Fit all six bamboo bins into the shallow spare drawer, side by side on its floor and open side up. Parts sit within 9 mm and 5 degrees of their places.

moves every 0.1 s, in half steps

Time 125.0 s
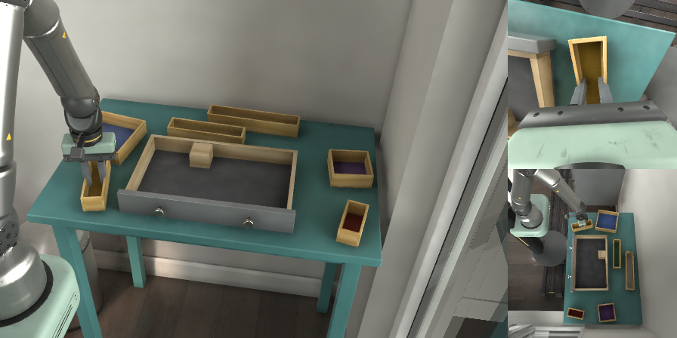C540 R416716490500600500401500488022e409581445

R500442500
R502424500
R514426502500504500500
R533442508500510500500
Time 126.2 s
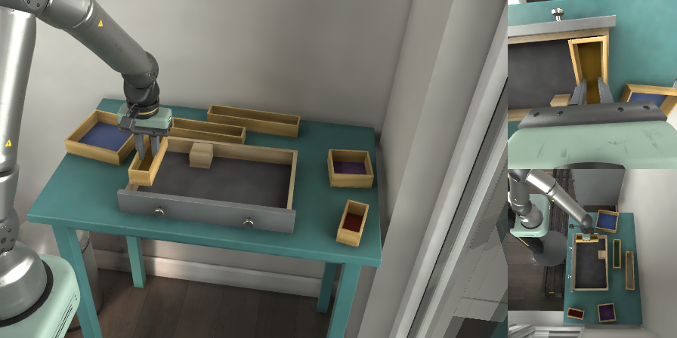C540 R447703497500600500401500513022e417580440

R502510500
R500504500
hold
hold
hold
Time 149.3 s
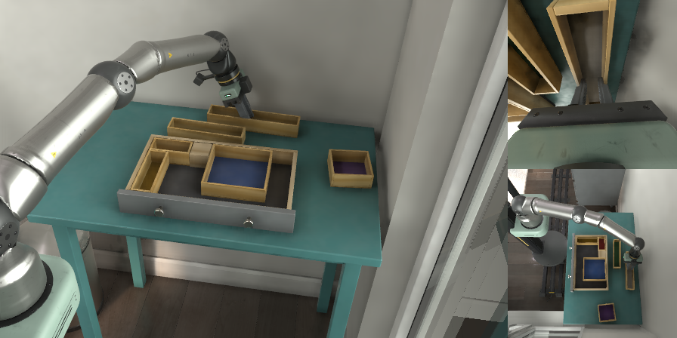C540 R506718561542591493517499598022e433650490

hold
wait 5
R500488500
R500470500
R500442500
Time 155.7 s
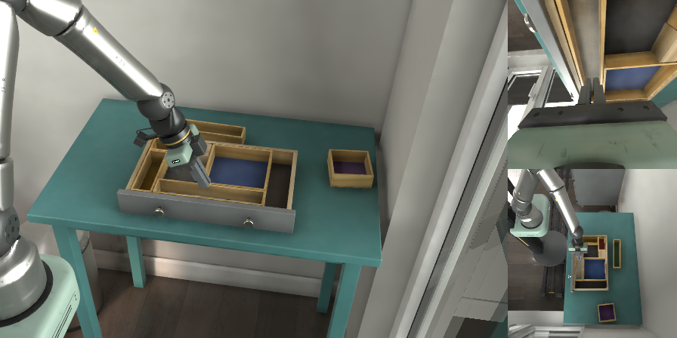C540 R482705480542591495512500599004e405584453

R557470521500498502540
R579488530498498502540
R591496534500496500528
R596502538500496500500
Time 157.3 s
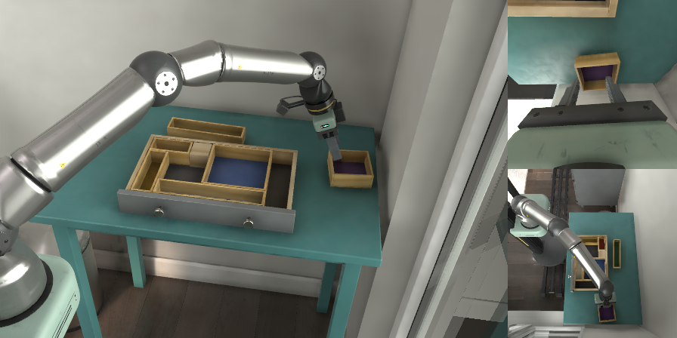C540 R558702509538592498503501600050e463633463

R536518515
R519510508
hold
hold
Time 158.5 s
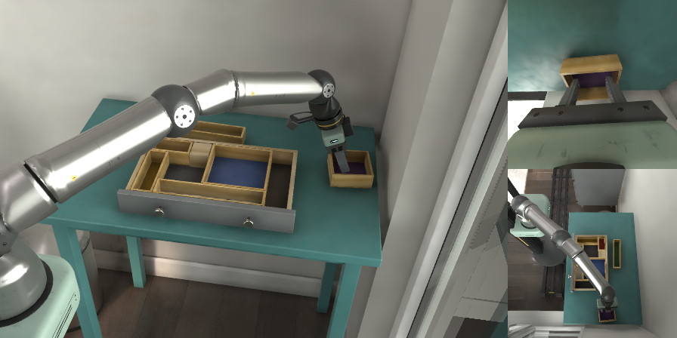C540 R565715512539592499502500600050e468647463

R500520500
hold
R500502500500500500530
hold
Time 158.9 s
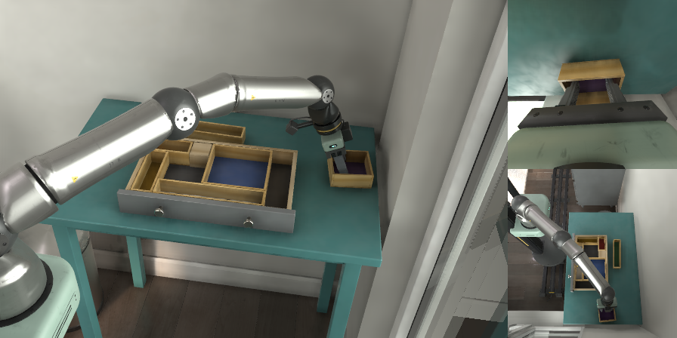C540 R565718512539592499502500600050e468648464

R500502500
hold
hold
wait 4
R500486500
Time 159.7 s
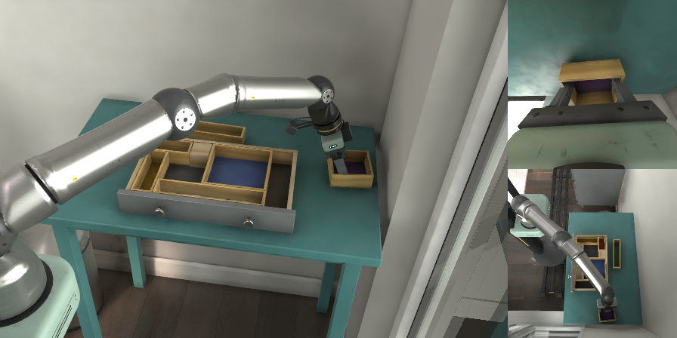C540 R565718512538592499502500600073e468648464

R500466500
R500438500
R498424500
R486426498
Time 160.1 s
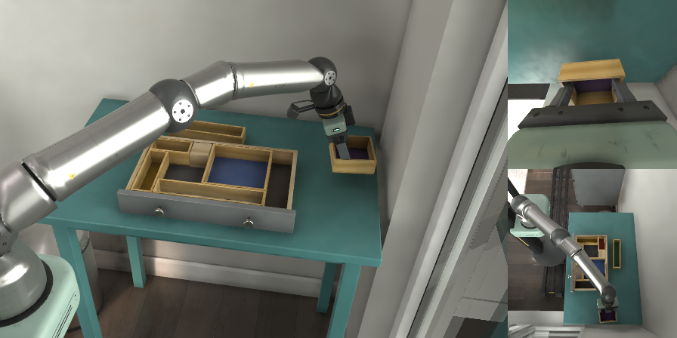C540 R565704512539592499502500600073e467643463

R467440496500502500500
R441462496
R416486493500504500500
R400496489
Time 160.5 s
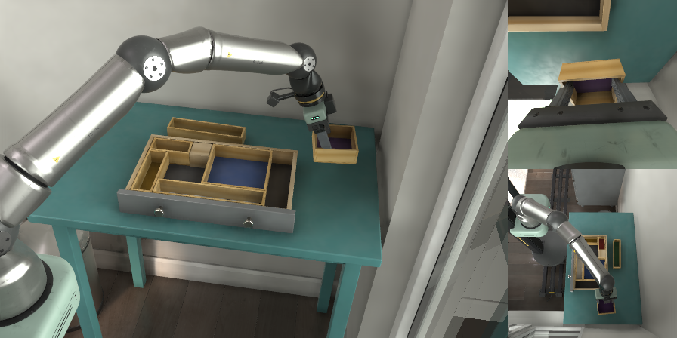C540 R550698511539592499504499600073e456623464

R394498488498502500500
R394500488498504500500e427426495
R394502488e431436493
R394500488500504502500
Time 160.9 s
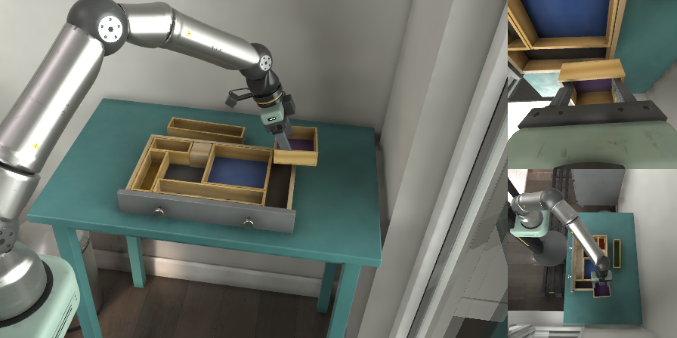C540 R526698508539592498506500600073e439605463

R394500490
R395500487498502500500
R394500488498504500500
R394500490
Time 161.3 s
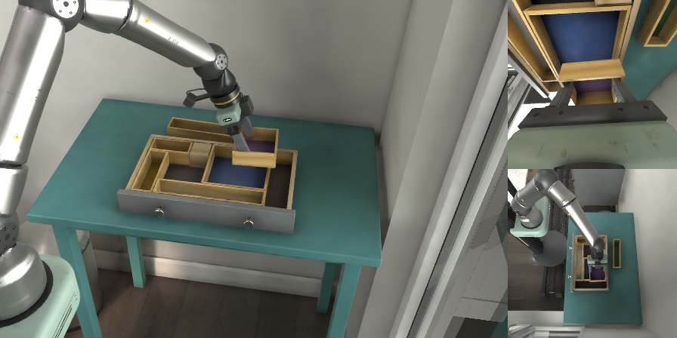C540 R502698506539592497509500600073e422594461

R396500489498504502500
R395500487
R394498490500502500500
R396498489500504500500
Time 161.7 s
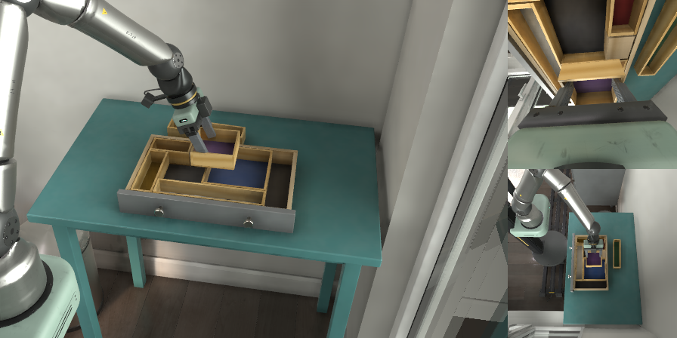C540 R479698503538592496511500599073e407587457

R402502491
R422514492498504500500
R445524493
R471524496
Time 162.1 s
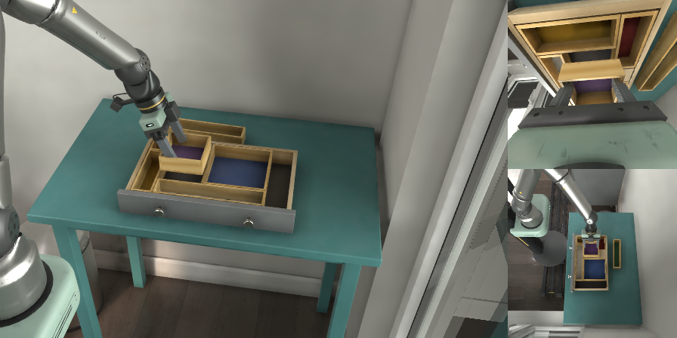C540 R463701501538592495513500599073e397585455

R490520497
R498512500
hold
hold
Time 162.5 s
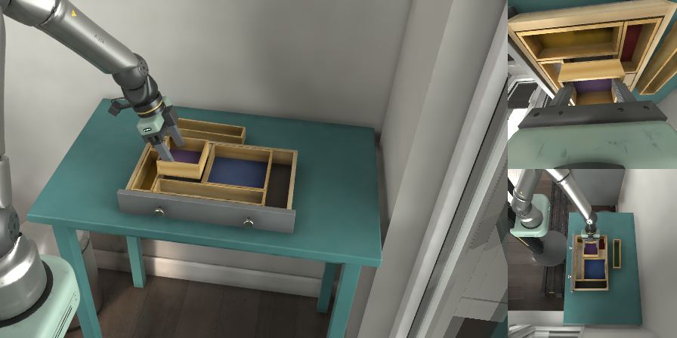C540 R463703501538592495513500599073e397586456

hold
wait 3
R500506500
R500512500
R498516500
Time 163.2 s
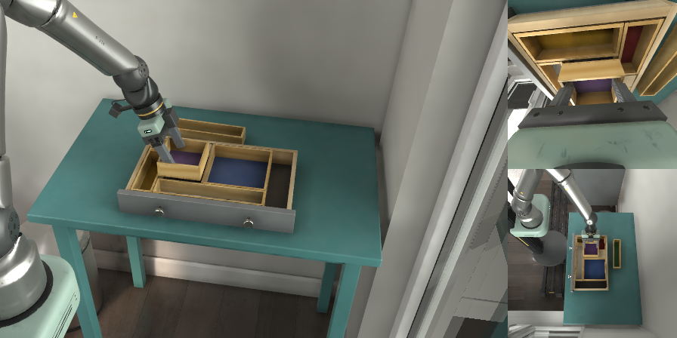C540 R463705501538592495513500599073e397587457

R498518500
R500524500
R500530500
R500530500
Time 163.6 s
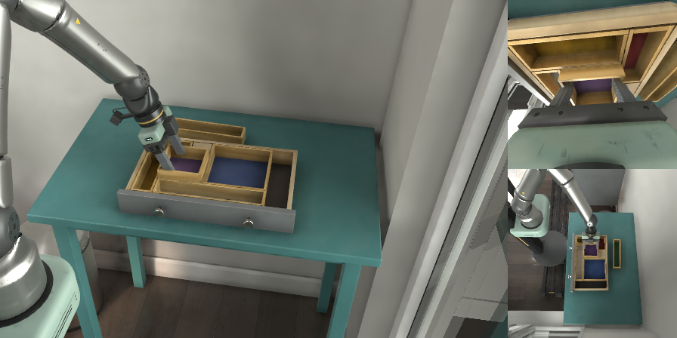C540 R463711501538592495513501599073e397589461

R500528500
R500522498
R500516500
R500510500
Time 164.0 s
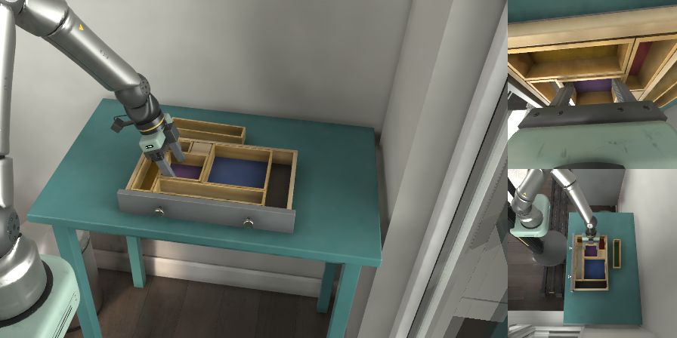C540 R463715501538592495513500599073e398592464

R500508500
hold
hold
hold
R500500500500500500477
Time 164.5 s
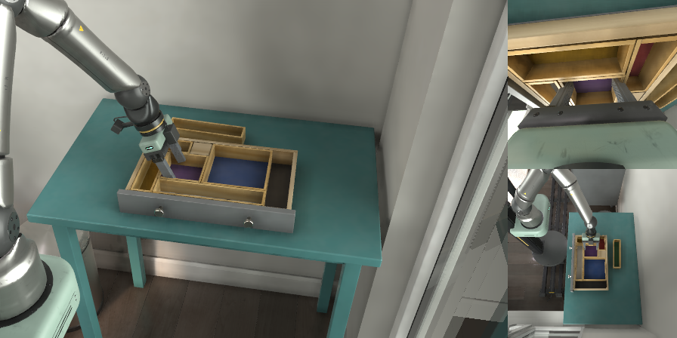C540 R463716501538592495513500599073e397592465

R500498500
R500484500
R500468500
R503446504500500502500
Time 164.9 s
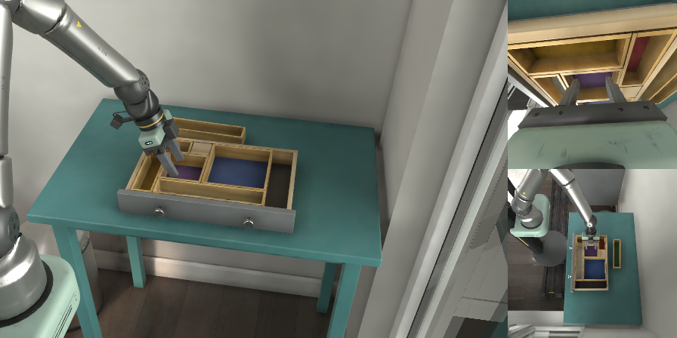C540 R463711501538592495513500599050e397591463

R504434516501500506500
R511448537502500512500
R520472560502502518460
R529492581503504522460
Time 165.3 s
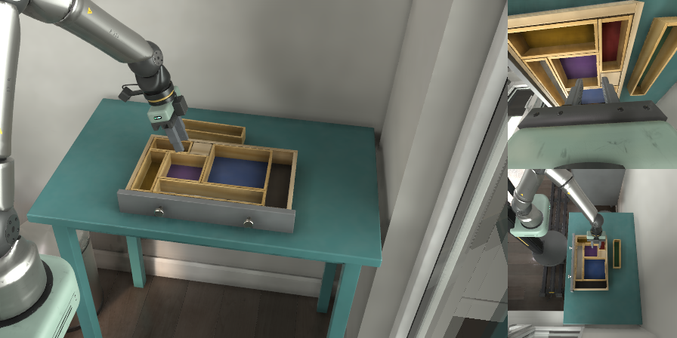C540 R466701511528596496514500599020e403588458

R532500593505504522472
R533502601505502522500
R533502599505502522500
R530510593505502522500
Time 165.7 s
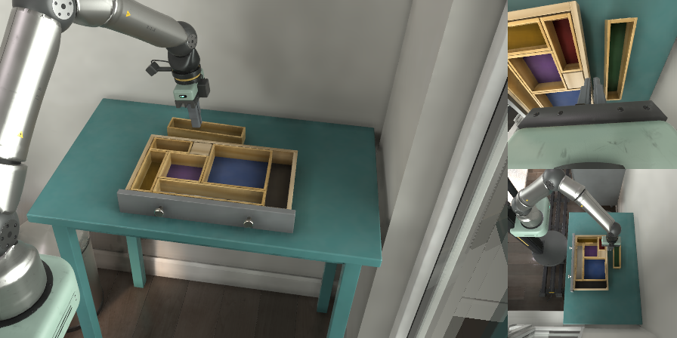C540 R473702533512599498516500599005e416599469

R527520581505502522500
R520522560504502518500
R513520537502502512500
R504512518
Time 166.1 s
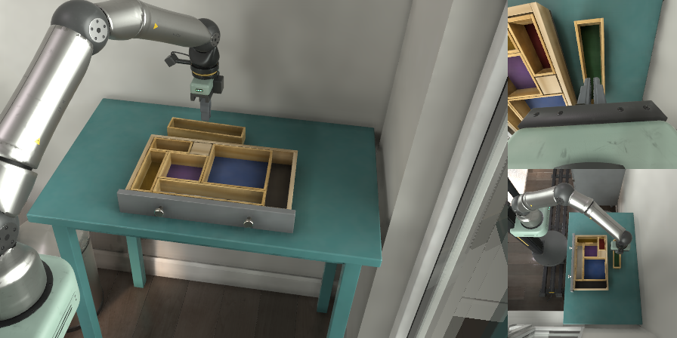C540 R477706544500600500518500598005e427612477

hold
R500500500502500500500
hold
hold
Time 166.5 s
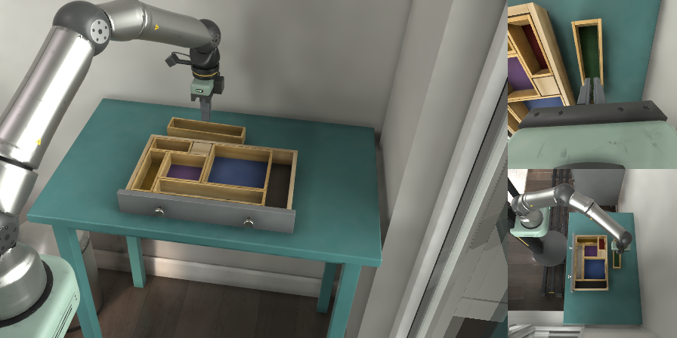C540 R477706545500600500518500598005e428613477

R500506498
R502514498
R502528500
R500538500
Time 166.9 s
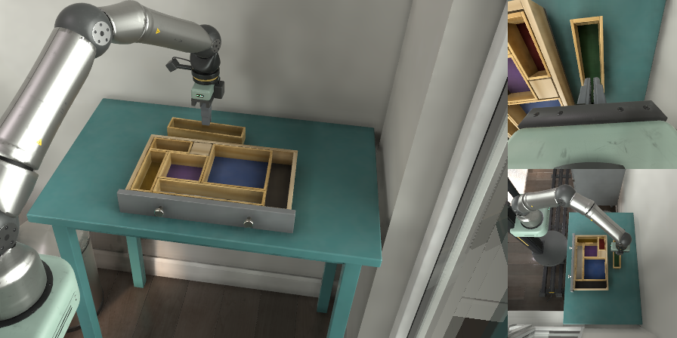C540 R477711545500600500518500598005e428614477

R500540500
R500538500
R500530500
R500518500
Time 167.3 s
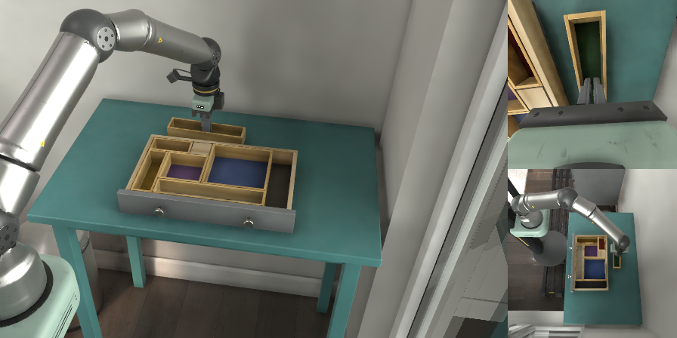C540 R477718545500600500518500598005e429618479

R500508500
R500504500500500500525
hold
hold
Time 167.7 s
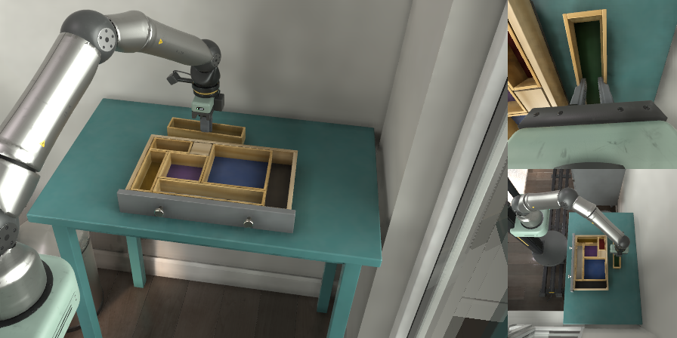C540 R477719545500600500518500598022e429619480

R500502500
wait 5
R500486500
R500466500
R500440500
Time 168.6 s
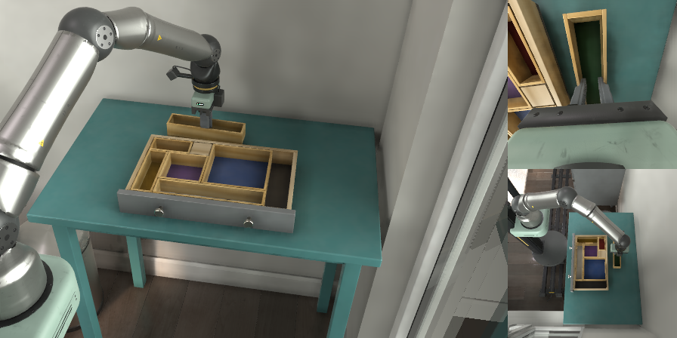C540 R477715544500600500518500598022e429617479

R502422500500502500500
R507424493500510500500
R514440484500520500500
R523468473500528500500
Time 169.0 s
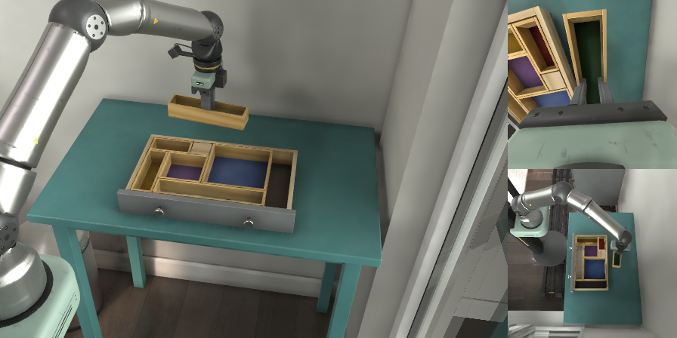C540 R479699542500600501528499596022e427610475

R533488461500534500500
R541496456500538500500
R544498454500538500500e518488482
R542500454500536500500
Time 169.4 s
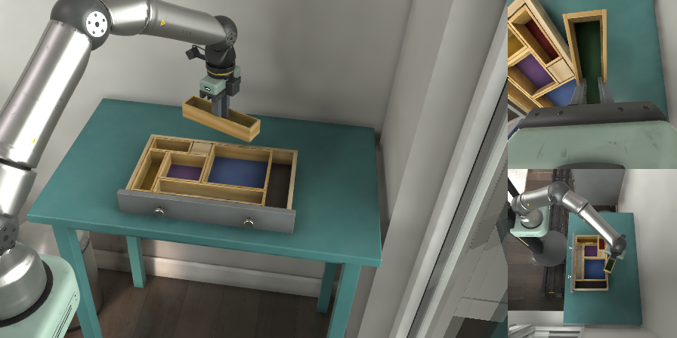C540 R488699532500600501554499584022e429607471

R542500452500536500500
R542500452500538500500
R544500450500538500500
R544500452500538500500
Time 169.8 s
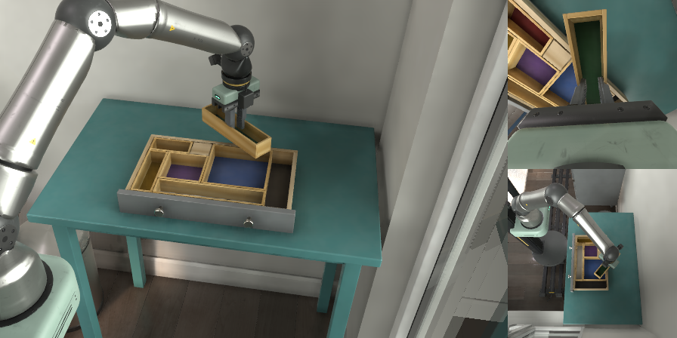C540 R497699523500600501574499568022e433606468

R542498454500538500500
R544500452500536500500
R542500452500536500500
R544500452500538500500
